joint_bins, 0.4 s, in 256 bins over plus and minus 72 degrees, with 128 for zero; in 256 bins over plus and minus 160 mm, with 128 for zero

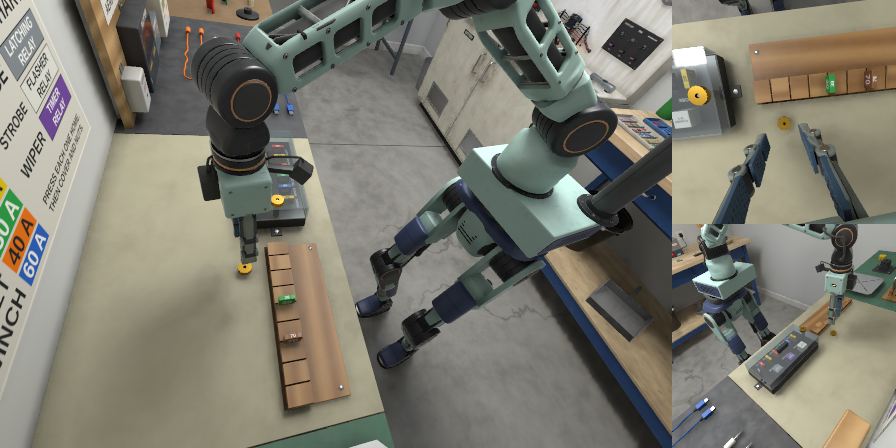R joints 21 57 38 65 -33 69 16, 654 -20 984, -2 1 -100, 1 100 1, 46. Torso joints 419. Base. Camera 722 289 1445, -40 -50 -77, -90 38 21

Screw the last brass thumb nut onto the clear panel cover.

128 135 130 128 122 125 101 85 128 128 128 128
